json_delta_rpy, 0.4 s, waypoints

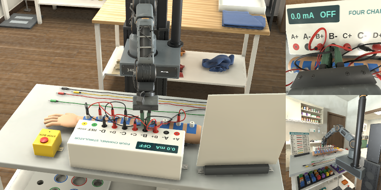R 699 76 144, 47 4 -88, 8 -100 0, 11. Base. Camera 1871 183 1035, -83 -8 -54, -10 99 0

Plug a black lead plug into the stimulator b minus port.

{"arm": {"position": {"x": 0.1, "y": 0.1, "z": -0.1}, "rotation": {"roll": 0.1, "pitch": -0.5, "yaw": 0.1}, "grip": 0.22}, "base": {"forward": 0.5, "left": 0.0, "turn_left": 0.0}}
